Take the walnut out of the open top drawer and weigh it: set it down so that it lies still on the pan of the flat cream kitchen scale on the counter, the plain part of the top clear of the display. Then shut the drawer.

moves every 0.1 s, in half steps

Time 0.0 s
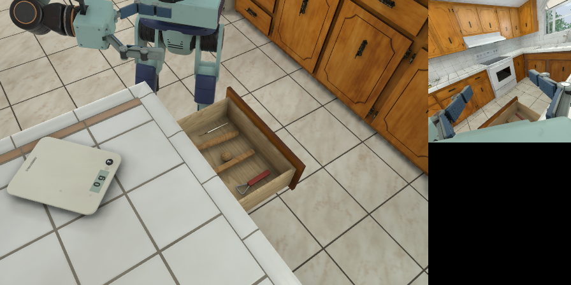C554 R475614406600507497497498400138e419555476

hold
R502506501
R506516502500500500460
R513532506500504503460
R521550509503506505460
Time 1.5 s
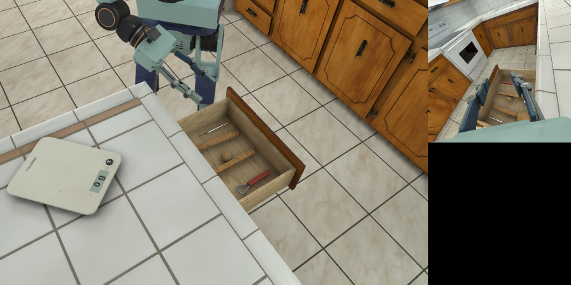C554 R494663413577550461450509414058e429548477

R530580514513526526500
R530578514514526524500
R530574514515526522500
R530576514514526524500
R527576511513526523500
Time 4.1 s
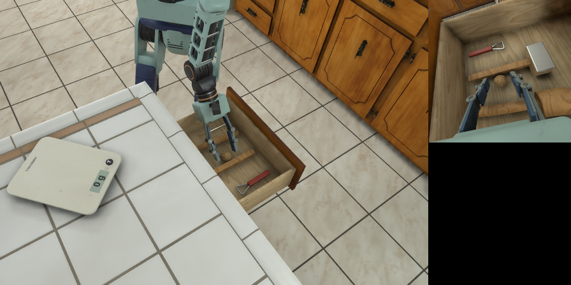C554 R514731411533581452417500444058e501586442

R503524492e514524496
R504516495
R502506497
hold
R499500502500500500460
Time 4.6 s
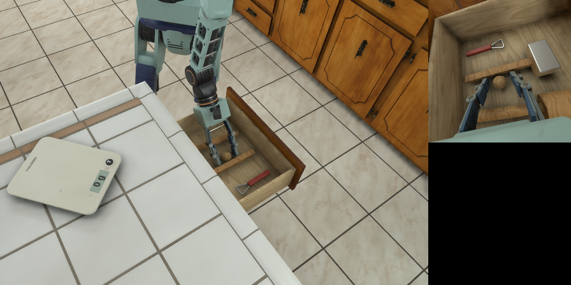C554 R515734410533581452417500444058e503589441

R500500500500500500460
R500500500502500501460
R500500500502500501460
R502500501500500500461
hold
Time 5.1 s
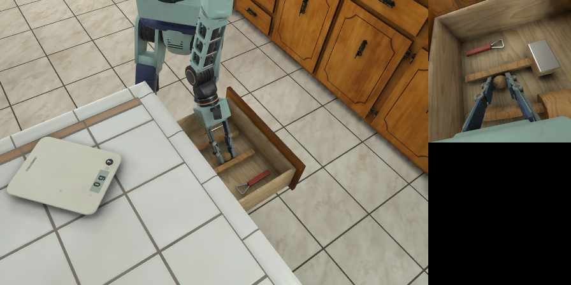C554 R515734410532582452417500444033e503589441

R500500500
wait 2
R499492502
R495480506
R491462511
R489446514
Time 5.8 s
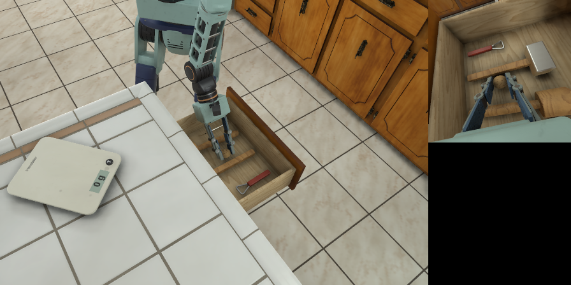C554 R514729412532582452417500444033e502585443

R483426515
R481408511
R478400498500504500500
R477396487498508499500
R476398481498512499500e469408572
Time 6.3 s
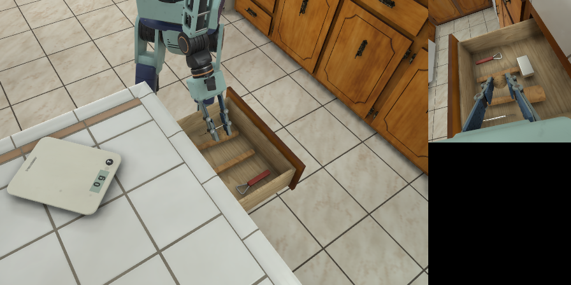C554 R508705412531581451416500446033e494560455

R476398479498514499500e477412584
R474400475497514500500e477422587
R468402470497516500500e467432586
R458406466498518499500e454442578
R447414463498518499500e445454563
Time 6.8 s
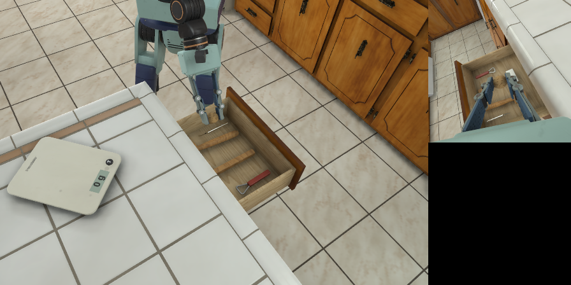C554 R500677405524580445409500460033e484540478

R439424457497516500500
R429434454497516500500
R419446451498516499500
R412460451498516499500
R407472450497516500500
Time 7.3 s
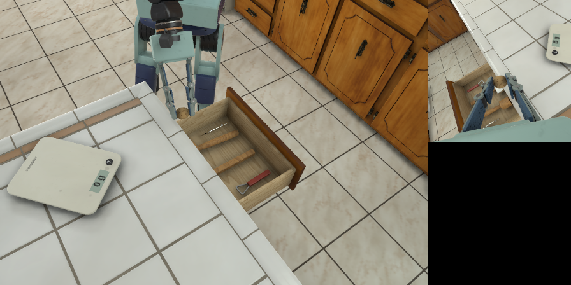C554 R480661393516579441403500474033e469534486

R404482450497518500500
R404490450496518499500
R403494449496516499500
R402498450497516500500
R403498451497516500500
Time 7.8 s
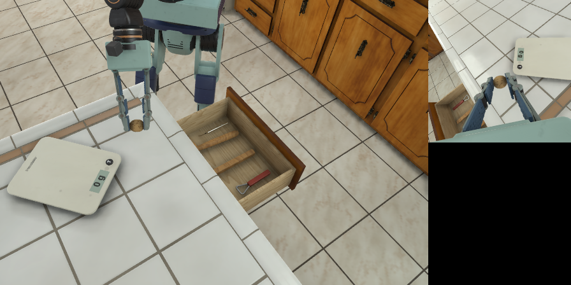C554 R453659379506578437401500490033e459537480

R403496451497516500500
R403496451497518500500e456522475
R403498451497516500500
R403500451497514500500
R410512452498510499500
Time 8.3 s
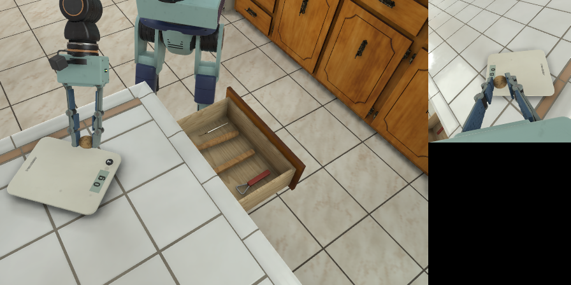C554 R426659366497577436400500504033e449544471

R418526455500508500500
R438536466499504502500
R459536478
R474528487
R488520493
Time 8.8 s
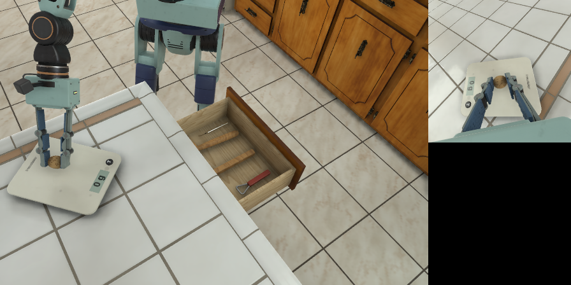C554 R411668359495576436400500507033e441554462

R495510496
hold
hold
hold
hold
R500504500
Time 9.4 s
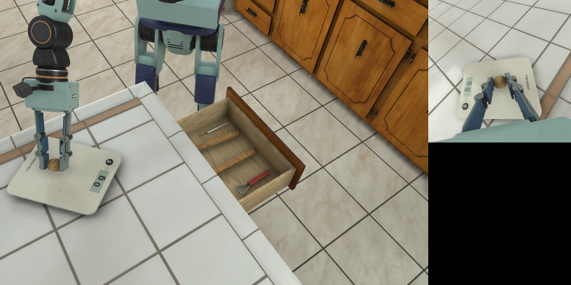C554 R411669358495576435400500507033e440555461

R500506500
R500506500
R500506500
R500506500
R500506500
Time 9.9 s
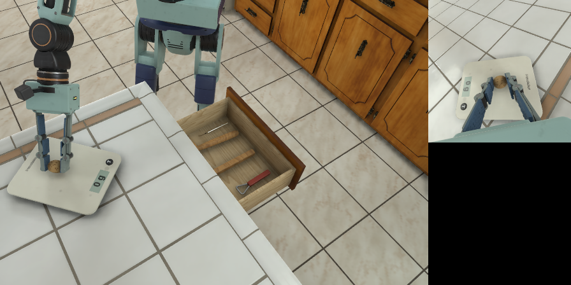C554 R411671358495576435400500507033e439555461

R500506500
R500506500
R500506500
R500500500
hold
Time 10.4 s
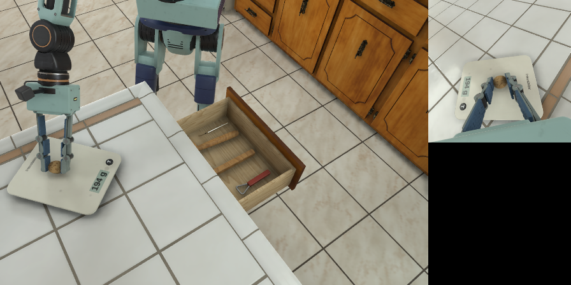C554 R411672358495576435400500507033e438556461

hold
hold
hold
hold
R500500500500500500529
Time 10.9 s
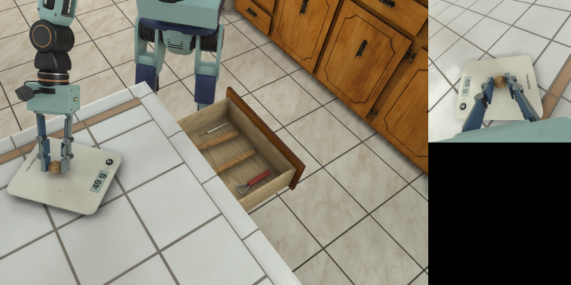C554 R411672358495576436400500507033e438556461

hold
hold
hold
hold
hold
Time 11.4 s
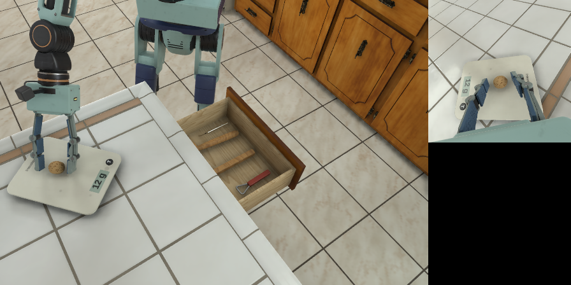C554 R411672358495576436400500507062e438556461

hold
hold
R499492504
R500482510
R502464520
R507450526
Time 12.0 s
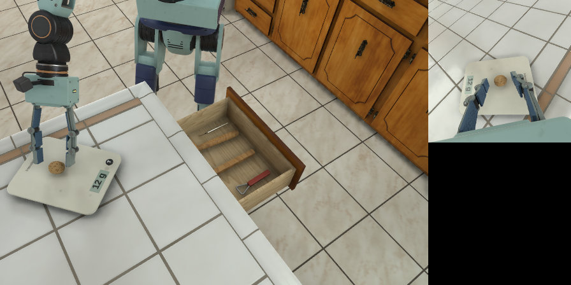C554 R411666361495576435400500507062e440553463

R517446536
R531452542
R555470543501502498500
R573490543501504498460
R579504539502504501460
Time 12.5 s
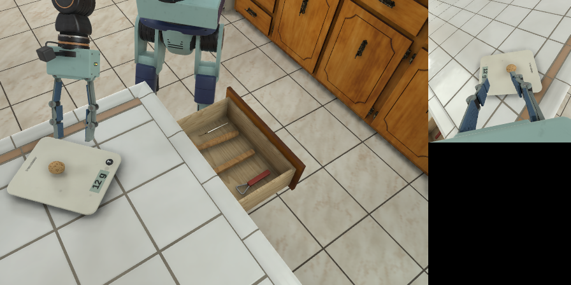C554 R424657372494576435400500510054e448542475

R576512540503504500460
R581516539503504500460
R585514537503506500465
R586512540501508498500
R586510540501508498500
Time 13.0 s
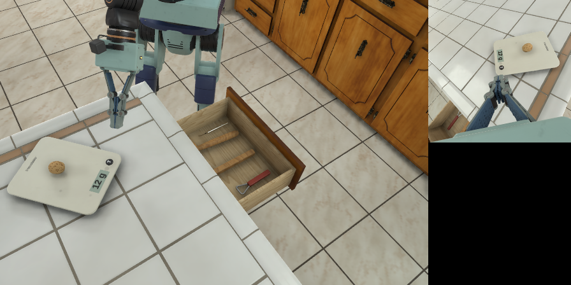C554 R446660383491577437401500515000e469538479

R585510537503506500500
R587512538503506500500
R586512540503506500500
R589512539503506500500
R590514541503508500500
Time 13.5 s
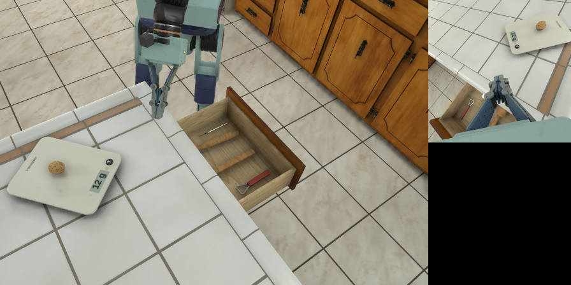C554 R469663393487578439402500521000e491538486

R596516543503508500500
R599518545503506500500
R599522545503506500500
R598524544503508500500
R596528543501508498500
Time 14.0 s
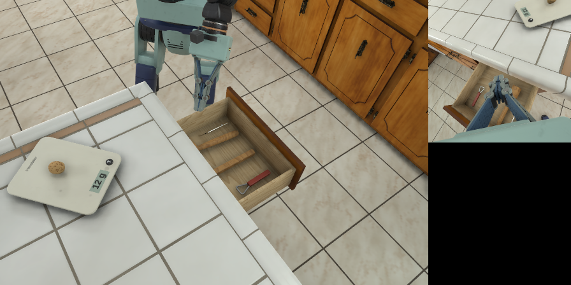C554 R495668405483579442404500528000e516545501

R595532544501508498500
R592536545503508500500
R592538542503506500500e536526529
R590538541503506500500e525520517
R587538541504508498500e521520509
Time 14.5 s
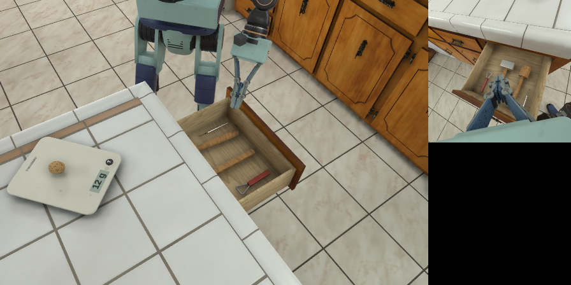C554 R521678417479580444406500535000e530554512

R591540544504508498500e519518502
R592540545501506498500e516518492
R592538542501506498500e514518486
R587538541e515520478
R587544541e519526476
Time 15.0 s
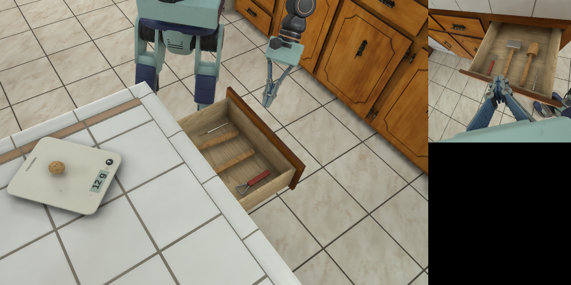C554 R545689429476581446408500540000e535559511

R580554538501500498500e531540486
R569566532e537552486
R550580524501500498500e543562488
R526584513
R508578503
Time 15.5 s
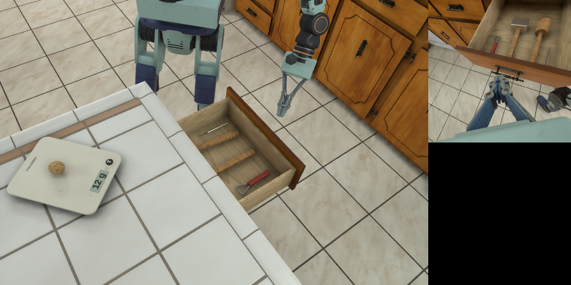C554 R559709435476581446409499541000e546575507

R491556493
R472530480
R461514475
R464506474
R469502478
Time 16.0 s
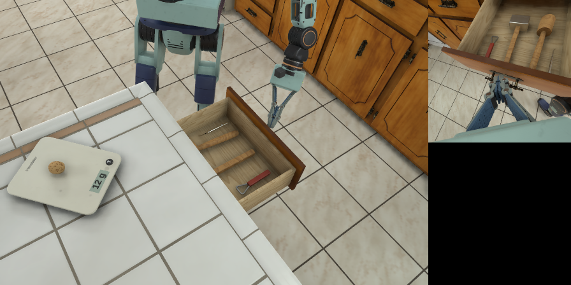C554 R551715430477581447408500540000e549581505

R469500481
R461498475
R443498463499502502500
R427500450498506503500
R419500444496506505500
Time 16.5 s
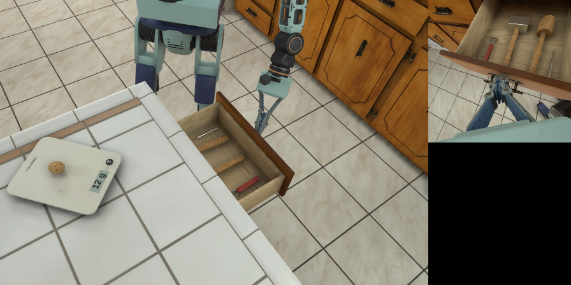C554 R539716421476581447409501541000e548582502

R415500440495506503500
R415500440495506503500
R413500442493508505500
R412498441493508505500
R413498442496508505500
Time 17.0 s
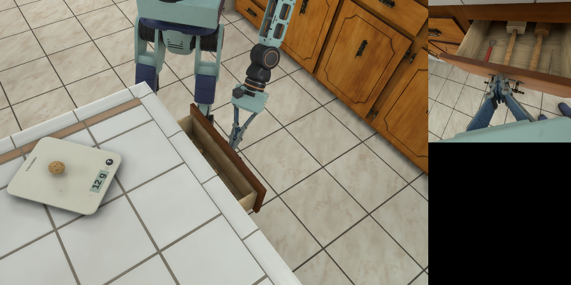C554 R517716406472579445411501546000e550590497

R413498442496508505500
R413498442493508505500
R415500443493506505500
R421498448495506503500
R432498454
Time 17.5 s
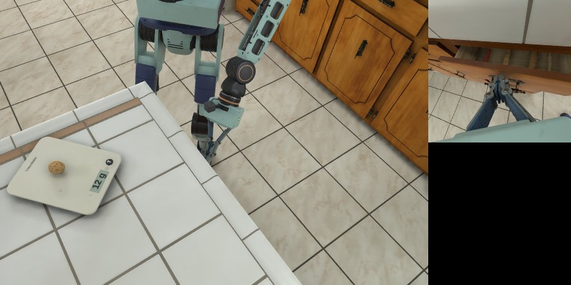C554 R497716392469577444413501550000e550600488

R446498465498504503500
R463498476
R476498486
R486498492
R492498497
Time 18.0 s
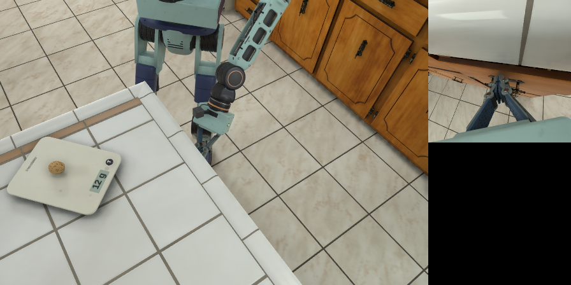C554 R491716387468576444414501551000e549604482

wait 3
R494498498
R492498497
hold
R491498495
hold
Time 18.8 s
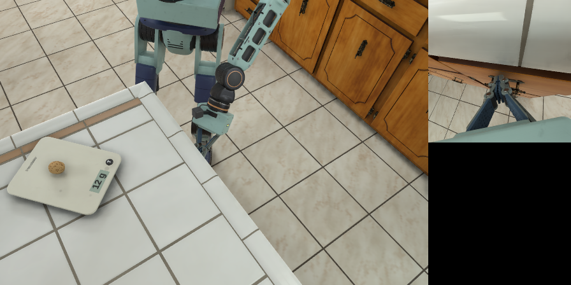C554 R490716387468576444414501551000e549604482

R491498495
hold
R491498495
hold
R491498495
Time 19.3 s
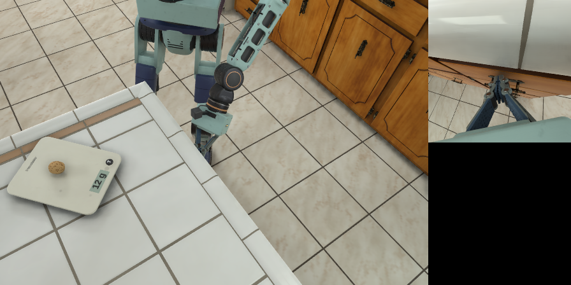C554 R489716387468576444414501551000e549605482

hold
R491498495
R491498495
R491498495
R491498495
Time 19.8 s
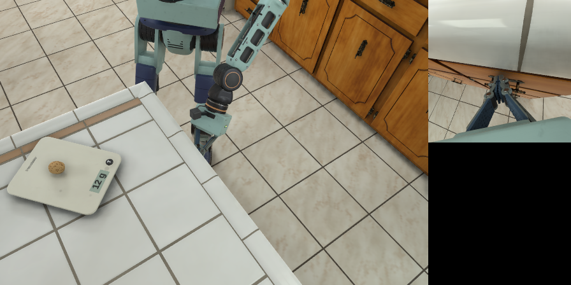C554 R489716386468576444414501551000e548605481

hold
R491498495
hold
R489496494
R488496493
hold
R500498500
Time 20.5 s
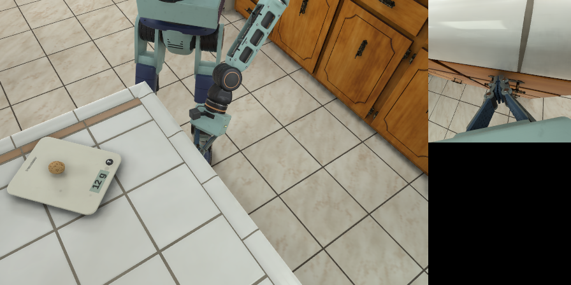C554 R489716386468576444414501550000e548605481

hold
hold
R498500499500500500500
hold
hold
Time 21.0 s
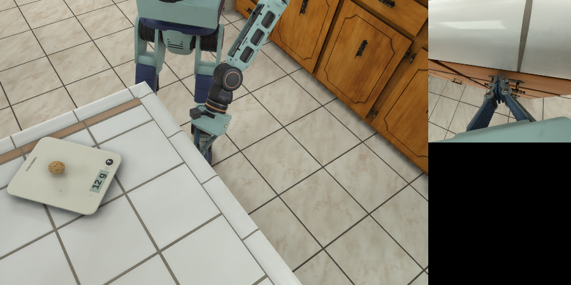C554 R489716386467576444414500551000e548604481

R506498505499500502500
R517494514499500502540
R537488524500500500540
R552482534500500500540
R562468544500500500540
